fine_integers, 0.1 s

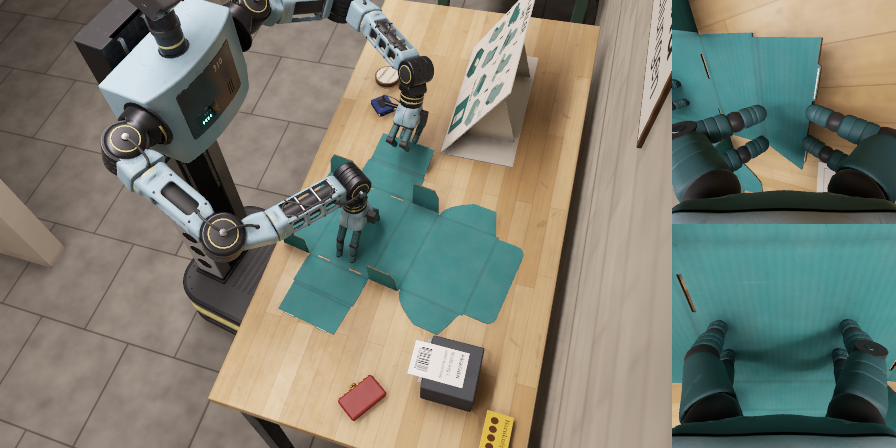R 481 -26 814, 0 0 -100, 1 100 0, 112, tips 19 -67 131, 19 66 131, -19 66 131, -19 -67 131. L 474 257 836, 0 -34 -94, 0 94 -34, 34, tips 19 27 111, 19 -23 109, -19 -23 109, -19 27 111. Base. Camera 931 -697 2119, -33 43 -84, 87 47 -10
48088,-2590,81434,-89,-31403,11,11170,1866,-6702,13078,1857,6584,13088,-1857,6558,13114,-1857,-6729,13097,47375,25658,83598,49,30938,-5352,3357,1856,2676,11104,1857,-2301,10879,-1857,-2306,10929,-1857,2673,11103,0,0,0

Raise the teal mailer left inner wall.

48113,-2699,80587,-84,-31387,26,10166,1866,-6302,13278,1857,6536,13111,-1857,6655,13119,-1857,-6326,13296,47486,23412,85432,103,30957,-5476,1688,1856,1976,10803,1857,-2358,10960,-1857,-2269,10951,-1857,2025,10857,0,-9,-3
